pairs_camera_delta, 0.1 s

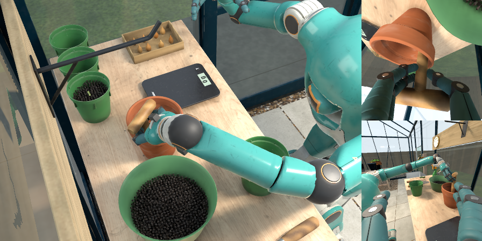R 110 -312 1216, 8 81 -58, -100 9 -1, 126, tips 0 -75 146, 12 74 147, -12 74 147. L -89 14 1089, -42 -4 91, -68 67 -29, 15, tips 0 17 144, 12 -15 145, -12 -16 146. Camera 1004, -5 -65 -76

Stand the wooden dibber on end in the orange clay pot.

R: position x=+0 y=+0 z=+0 | L: position x=+0 y=+4 z=+1 rotation rx=+0.6 ry=+0.3 rz=-0.3 grip=-15 thumb thumb_x=+0 thumb_y=-23 thumb_z=-11 index index_x=+0 index_y=+19 index_z=-9 middle middle_x=+0 middle_y=+21 middle_z=-9
